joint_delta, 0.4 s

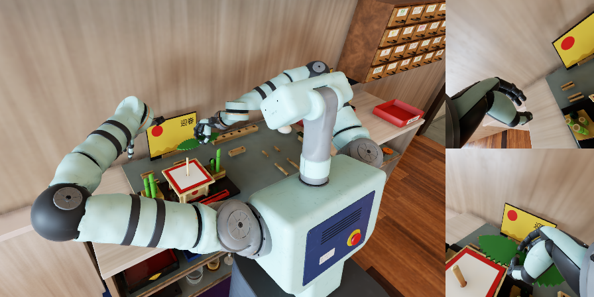R joints 129 44 -99 110 -127 57 -76, 517 76 993, -1 46 -89, 100 -1 -2, 9, tips 15 23 91, 15 52 92, 5 38 55. L joints 145 98 -115 121 -125 90 -136, 498 331 1054, 0 0 -100, -94 -34 0, 22, tips 13 -22 105, 20 -57 105, 5 -57 105. Torso joints 164. Base. Camera -179 444 1584, 65 -45 -62, -53 -84 5

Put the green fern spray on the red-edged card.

R552405544476532557532491t500504498i501495498m500500498 L499498500499500499501499t500500500i500500500m500500500 B500500500
